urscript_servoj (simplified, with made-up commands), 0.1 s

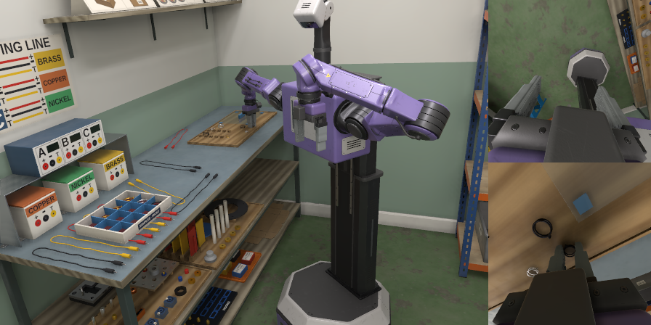R joints 148 75 -106 54 75 -79 -27, -66 -808 26, 0 0 -100, -96 -28 0, 20. L joints 152 77 66 130 0 -142 111, 317 280 302, 0 0 -100, 0 -100 0, 94. Torso joints 712. Base. Camera 1002 1223 714, -41 -83 -37, -88 47 -8
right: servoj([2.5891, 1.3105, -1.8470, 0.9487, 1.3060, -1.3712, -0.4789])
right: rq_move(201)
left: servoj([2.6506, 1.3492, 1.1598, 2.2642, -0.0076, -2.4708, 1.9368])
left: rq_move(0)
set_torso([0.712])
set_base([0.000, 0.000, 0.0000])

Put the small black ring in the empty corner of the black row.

right: servoj([2.5965, 1.2632, -1.8851, 0.9783, 1.3309, -1.4172, -0.4718])
right: rq_move(254)
left: servoj([2.6504, 1.3502, 1.1595, 2.2642, -0.0079, -2.4713, 1.9365])
